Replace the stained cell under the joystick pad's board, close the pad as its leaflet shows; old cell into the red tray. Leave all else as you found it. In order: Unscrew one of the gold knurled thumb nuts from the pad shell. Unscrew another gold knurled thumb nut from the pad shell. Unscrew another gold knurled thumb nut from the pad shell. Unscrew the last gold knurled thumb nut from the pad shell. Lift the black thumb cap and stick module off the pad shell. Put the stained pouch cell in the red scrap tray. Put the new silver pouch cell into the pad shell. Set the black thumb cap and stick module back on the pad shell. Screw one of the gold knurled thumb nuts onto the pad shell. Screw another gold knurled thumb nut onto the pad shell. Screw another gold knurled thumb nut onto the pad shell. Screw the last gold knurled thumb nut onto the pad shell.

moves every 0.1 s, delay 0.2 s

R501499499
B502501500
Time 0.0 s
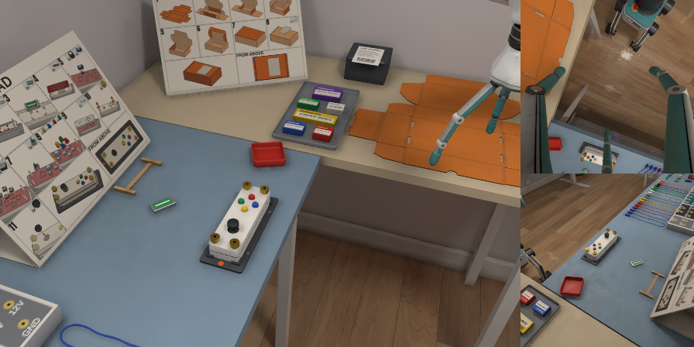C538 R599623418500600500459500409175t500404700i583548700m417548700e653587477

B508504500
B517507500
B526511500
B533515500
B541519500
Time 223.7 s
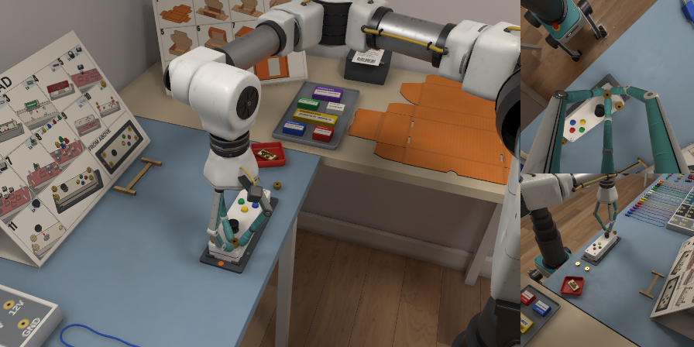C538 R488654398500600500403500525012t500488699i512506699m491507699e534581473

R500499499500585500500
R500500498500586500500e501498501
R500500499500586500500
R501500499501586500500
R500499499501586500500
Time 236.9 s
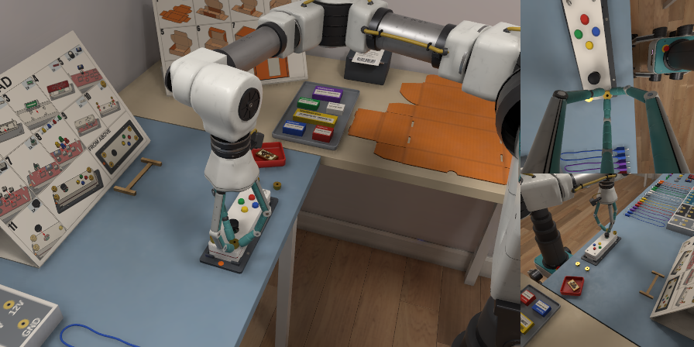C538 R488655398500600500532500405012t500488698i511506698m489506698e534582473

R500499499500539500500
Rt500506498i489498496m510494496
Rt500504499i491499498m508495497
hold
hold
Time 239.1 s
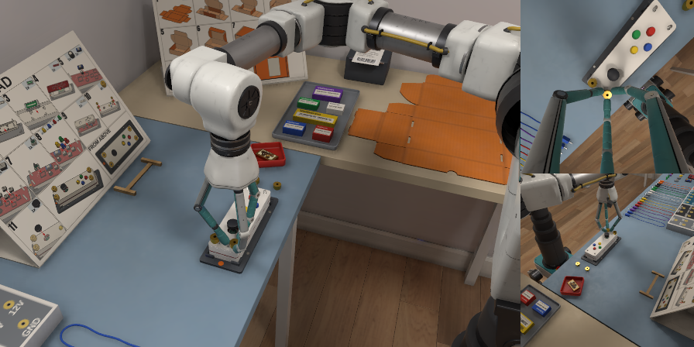C538 R488654398500600500599500486015t500486700i512507699m487507700e535581473

R500500499500561500500
R500500499500575500500i492497498
R501500498500568499500t500505499m508493497
R501500498500547499500i490499498m507492497
Ri490500497m506491497
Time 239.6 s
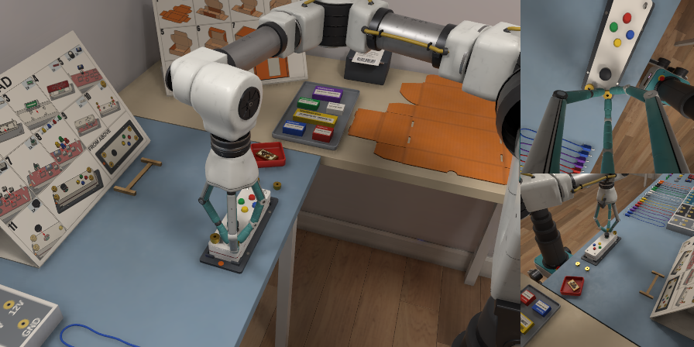C538 R488655398500600500575500434013t500488698i512504698m490509699e535582474

Rt500506498i489501497m507490497
Ri489502497m506491497
Rt500507498i488501497m507490496
Rt500508497i487500496m509489495
R500499499t500504499i494500498m505495498
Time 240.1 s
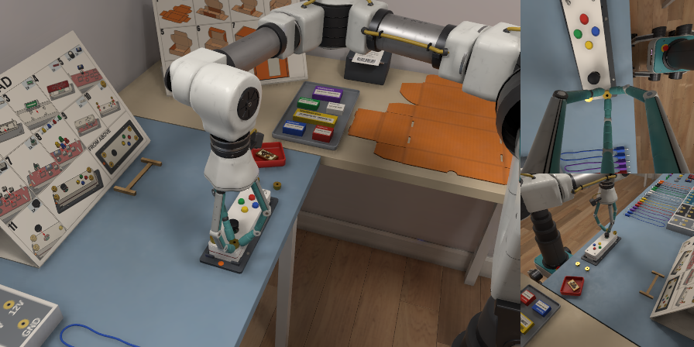C538 R488655398500600500552499414013t500488698i512505699m489508699e535582473

Rt500499500i500499500m500501500
R500494499501497500500i501500500m499501500
R500486499501494501500t500498500i501500500m498501500
R501481502500487501500t500498500i502501500m498500500
R502479508500481500500t500497500i502502500m498501500
R504482520500471500500t500496500i503503500m497501500
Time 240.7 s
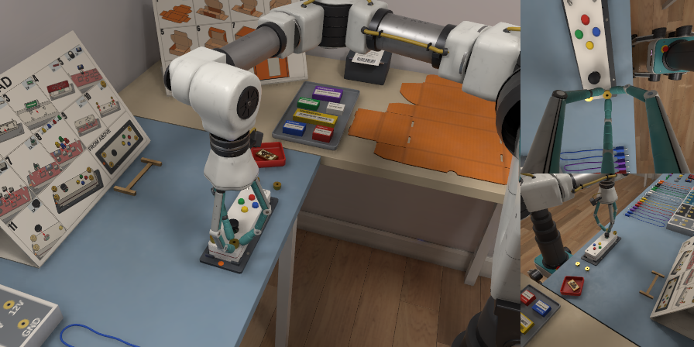C538 R488653398500600500554500416016t500486699i513505699m488509699e535581473

R506484535500460500500i503503500m497501500
R509485550500448500500t500497501i503503501m497501501
R511486564500437500500e544495541
R512491571500429500500t500498500i502502500m498501500e550497542
R513499574501425500500t500499500i501501500
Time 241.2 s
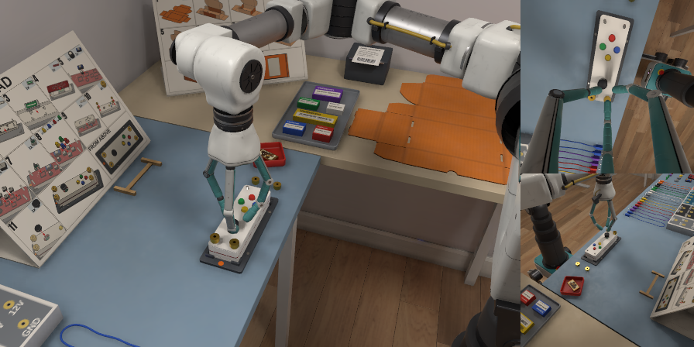C538 R490647409500600500586500449026t500481699i517509699m484510699e544579483

R513507573501424500500t500498500i501501500m498500500
R513516570501426500500
R512522565501431500500
R510523556500440500500
R508520546500450500500
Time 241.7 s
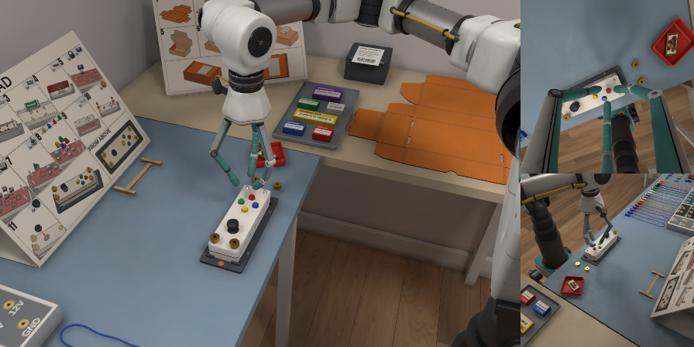C538 R495648437500600500591500542030t500478699i519511700m481511700e563581496

R506515534500462500500
R504510523501473500500
R503506513501484500500
hold
hold
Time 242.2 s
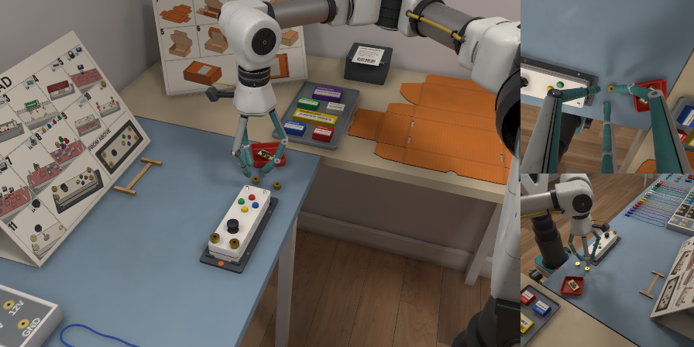C538 R497655453500600499553500584030t500478699i519511700m481511700e572584500

hold
hold
R501505499
R501511499i499500500m501500500
R501517499t500505499i494497498m506497498
R500519499t500502500i499499500m502499500
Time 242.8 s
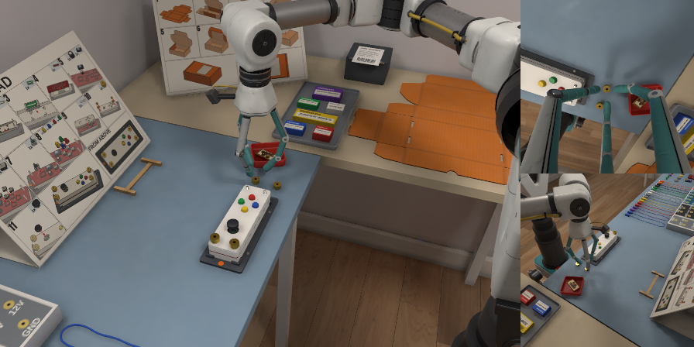C538 R498656454500600500550500587030t500478699i519511700m481511700e573585500

R500517498t500503499i496498499m504497499
R501514498t500500501i500500501m500500501e502504501
R501508499t500502500i498499500m503499500
Rt500506499i493496498m507496498
R500500499t500503500i498499500m502499500
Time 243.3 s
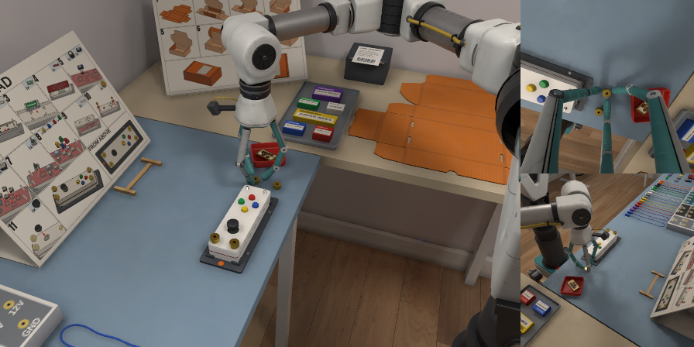C538 R498664454501600500550500587022t500482699i515509699m485508699e573587500

Rt500503499i497498499m503498499
Rt500506498i493496498m507496498
Rt500509496i488493495m512493495
Rt500508497i489494496
Rt500507498
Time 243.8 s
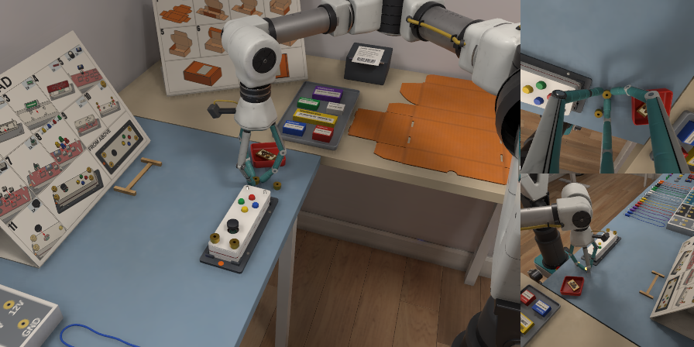C538 R498664454500600500550500587014t500486698i511506698m489507698e573587500

hold
hold
R501490499500490500500
R501481499500478500500
R500472499500460501500
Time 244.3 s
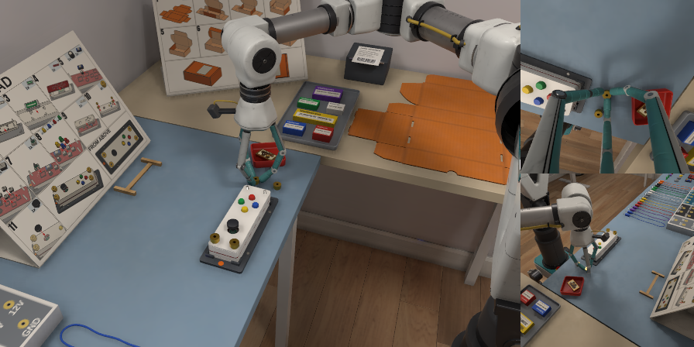C538 R498664454500600500550500587013t500486698i511506698m490506698e573587500

R500469497500445501500
R499470494500434500500
R498473490500429500500e495489498
R496480484500427500500e489491495
R494485479500426500500i489496497e486493494
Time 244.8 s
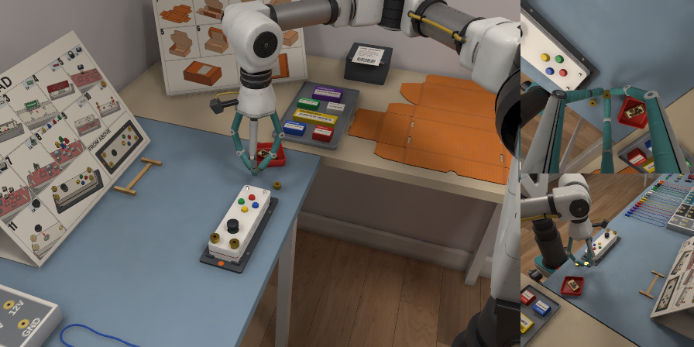C538 R497654453500600500493500600013t500486698i511506698m490506698e572583500

R493491473500426500500e481497491
R492495469500427500500e479499490
R492498469500431500500
R493500471500439500500
R495504478500454500500
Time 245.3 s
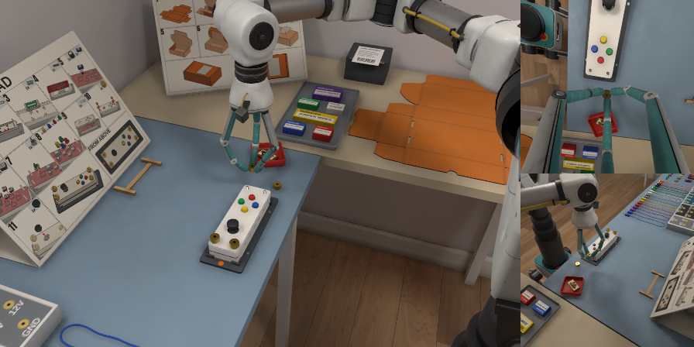C538 R495650445500600500414500551013t500486698i510507698m489506698e565581497

R497507486500469500500
R499506492
hold
hold
hold
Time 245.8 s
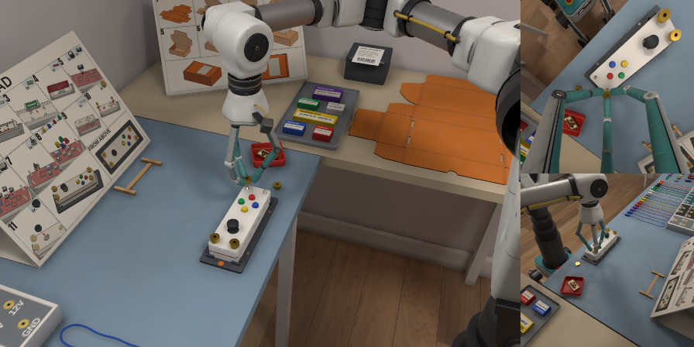C538 R493652438500600500400500502013t500486698i510507698m489506698e561582495

hold
R501500498
R501502498
R501504498
R501505498
hold
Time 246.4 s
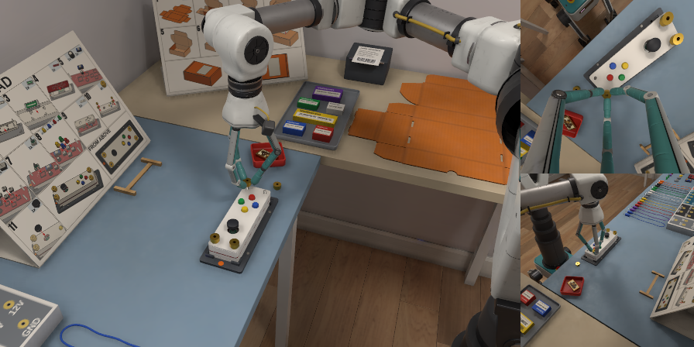C538 R493653438500600500400500501013t500486698i510507698m489506698e561582495

hold
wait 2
Ri489495495m512493495
R501499499500504500500
R501499499500524500500
R501499499500549500500
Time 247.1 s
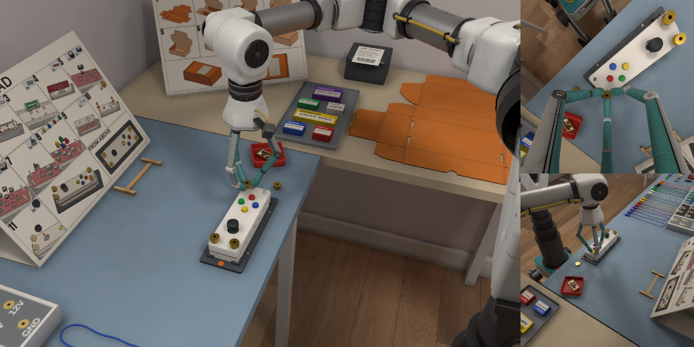C538 R493654438500600500400500501012t500487698i510507698m489507698e561583495

R501499499500569500500e502500501
R501499499500580500500
R501499499500583500500
R501499498500585500500
R501499498500585500500m510491495
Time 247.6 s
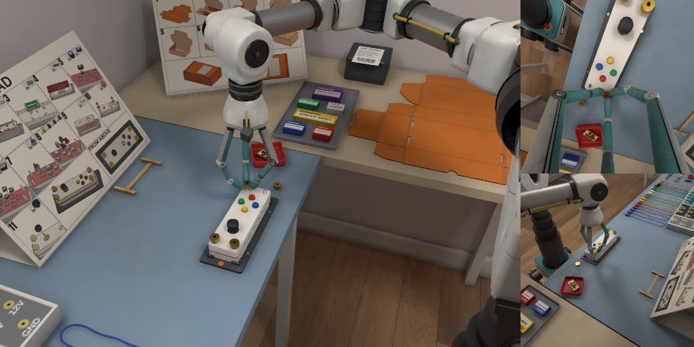C538 R493654438500600500424500565012t500487698i510507698m491508698e561583495

R501499498500586500500e501500501
R501499498500586500500
R500499498500586500500
R500499498500585500500i489494496m509490496
R500499498500585500500
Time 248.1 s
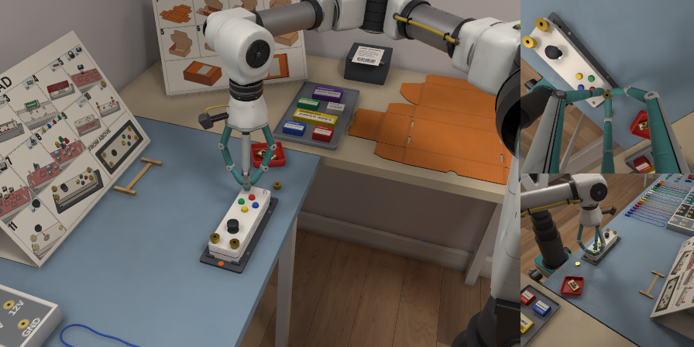C538 R493654438500600500525500597012t500487698i510507698m491507698e561583495

R500499498500586500500e501500500
R500499498500586500500
R500499498500586500500
R500499499500586500500
R500499499500586500500e501500501
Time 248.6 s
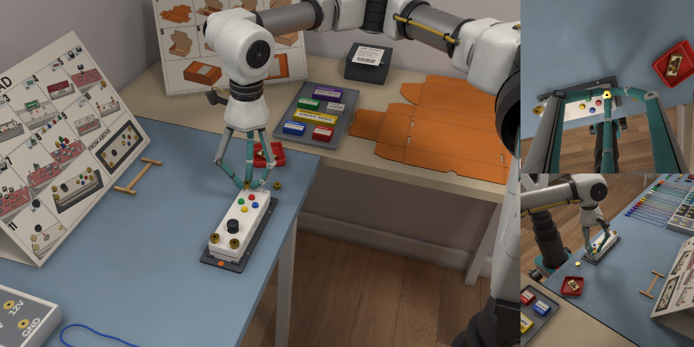C538 R493654438500600500598500520012t500486698i511507698m491507698e561583495

R500499499500586500500
R500499499500585500500
R500499499500585500500
R500499499500585499500
R500499499500586499500e502501501
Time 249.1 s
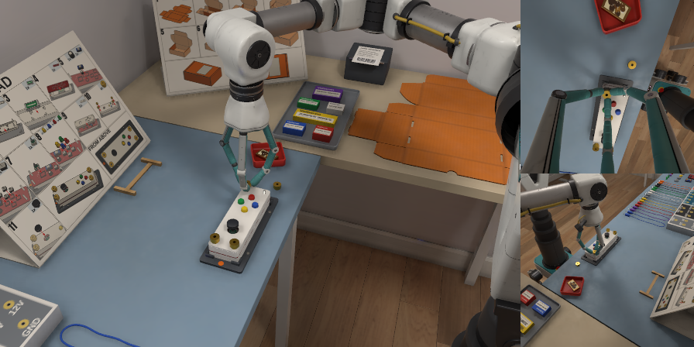C538 R493654438499600500560500420012t500486698i510507698m490507698e561584495

R500499499500586500500
R501499499500582500500t500505498i492496497m506493497
R501499499500561500500t500502499i497499499m502498499
R501498499500533500500t500499500i501500500m499500500
R501498499500493500500t500499500i501501500m499501500
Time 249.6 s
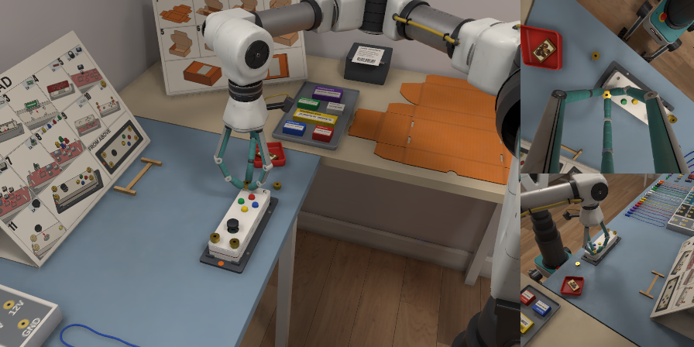C538 R493654438500600500449500414013t500486698i510507698m490507698e561584495

R501497499500458500500t500498500i501501500m499500500
R501497499500433500500e503497502
R501496499500421500500
R500497499500417500500t500501500
R501498498500415500500
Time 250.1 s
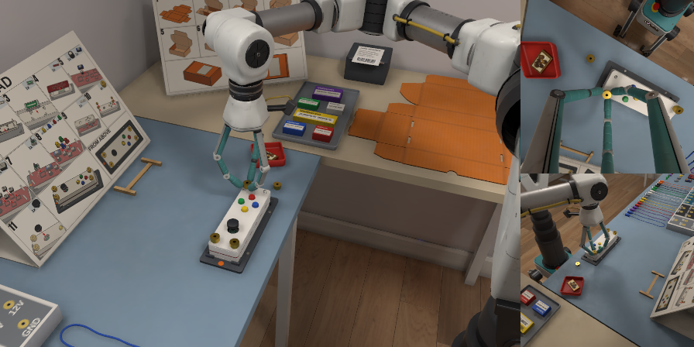C538 R493654438500600500480500402017t500484698i512508698m488508698e561583495

R500498499500415500500
R500499499500414501500
R500498499500414501500e502498501
R501499499500414501500
R501498499500415500500i500499500
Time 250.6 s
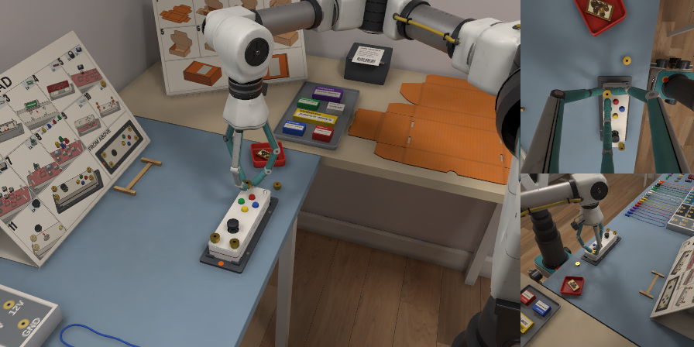C538 R493653438500600500579500438016t500485698i512508698m488508698e561584495

R501499498501415500500
R500499498500415500500
R500499498500415501500i501500500m499500500
R500498499500415501500e502499501
R501498499500414501500
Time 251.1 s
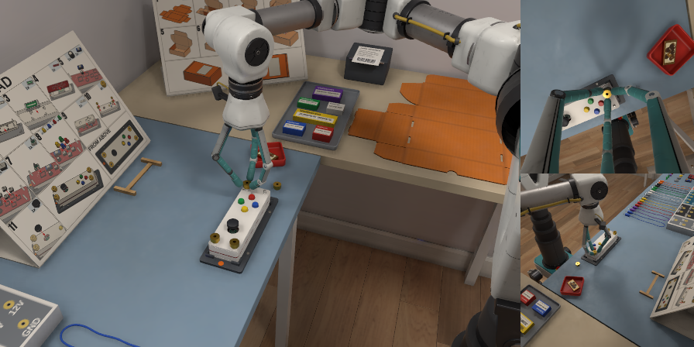C538 R493653438500600500590500544017t500485698i513508698m488508698e561583495

R501498499500414500500
R501499499500414500500
R500499499500415500500
R500499499500415500500t500498501i501501501m498501501e501499501
R500499498500415500500i502501501
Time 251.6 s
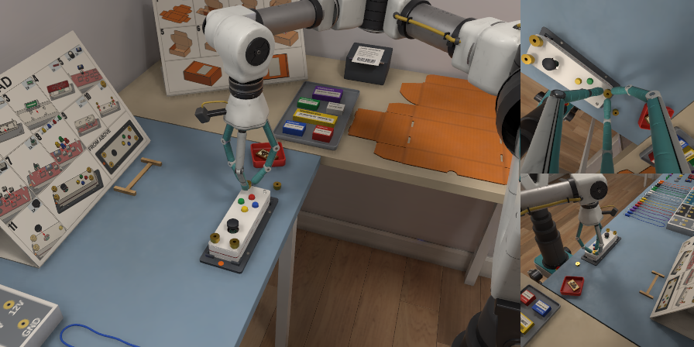C538 R493653438500600500500500600017t500485698i513508698m487508698e561583495

R500499498500415500500t500498501m498501501
R501500498500414500500t500498500i502501500m498501500
R501500499500418500500t500501500i499499500m501499500
R501501499500438500500t500504500i497498500m503498500
R500501499500463500500t500504500
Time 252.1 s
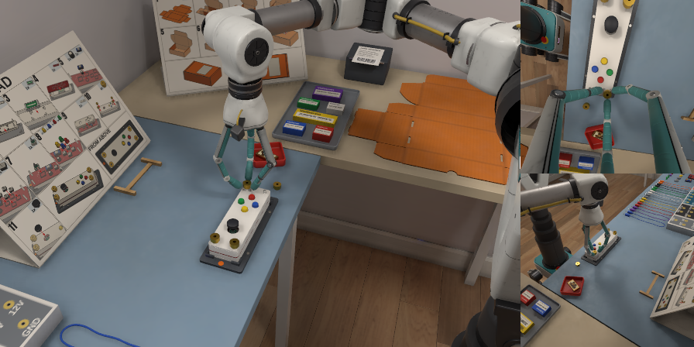C538 R493653438500600500410500544023t500482699i515509699m485509699e561583495

R500501499500482500500t500504500i497498500m503498500
R500501498500497500500t500501500
R501500498500522500500t500504499i494496498m507496498e502498501
R501500498500548500500t500505498i493496497m508496497
R501500499500569500500t500506498i492496497m509495496
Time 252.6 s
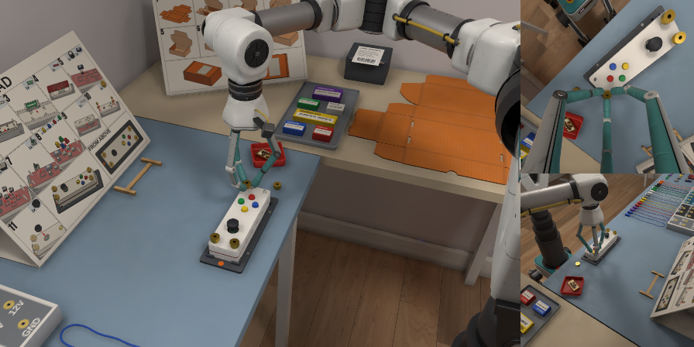C538 R493654438500600500400500503015t500486699i512507699m487507700e561584495

R501500499500579500500
R500500499500583500500i491497497m508494497
R500499499501585500500t500507498i490497497m509493497
R500499499501586500500t500508497i488496496m510492496e501500501
R501499499500586500500
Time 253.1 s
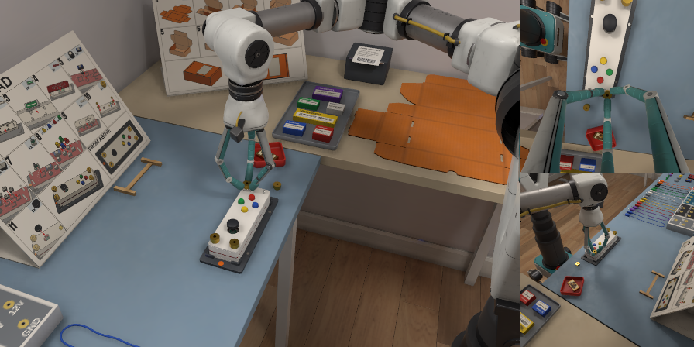C538 R493654438500600499439501580013t500487699i512505699m489507699e561584495

R501499499500586500500
R501499499500586500500i488495495
R501499499500586500500e501500500
R500500499500586500500
R501499499500585500500
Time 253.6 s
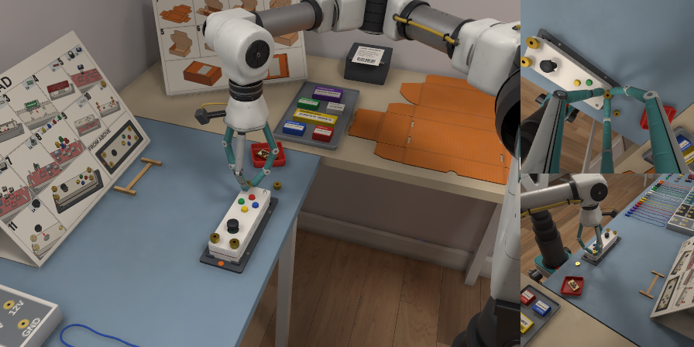C538 R493654438500600500546500589012t500488698i511506699m489506699e561584495

R501499499500585500500
R501499499500585500500
R501500498500586500500e500500500
R501500498500586499500
R500499498500586499500
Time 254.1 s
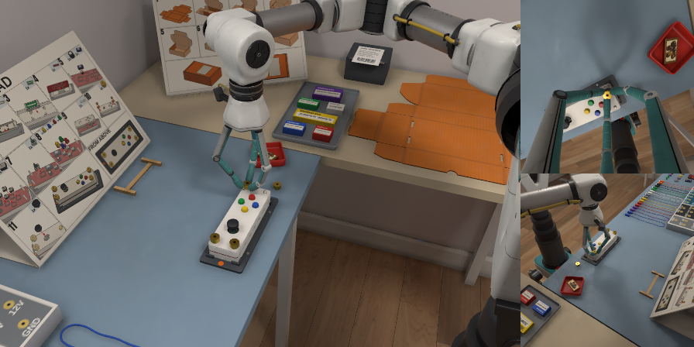C538 R493654438500600500600500498012t500487698i511506698m489506699e562584495

R500499498500586499500
R500499498500586500500
R501499498500586500500e501501500
R501499498500585500500
R501499499500585500500
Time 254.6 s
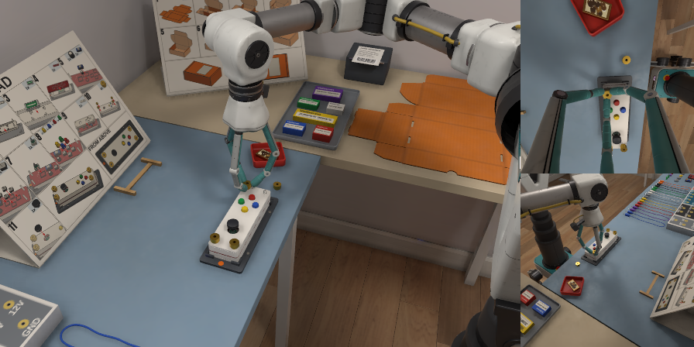C538 R493654438500600500541500409012t500487698i511506698m489505699e561584495

R500499499500581500500t500506498i491497497m508495497
R500499499500562500500t500502499i497499499m503499499
R500499499500538500500t500499500i501500500m499500500
Rt500499500i501501500m499500500
Rt500498500i501501500m498500500
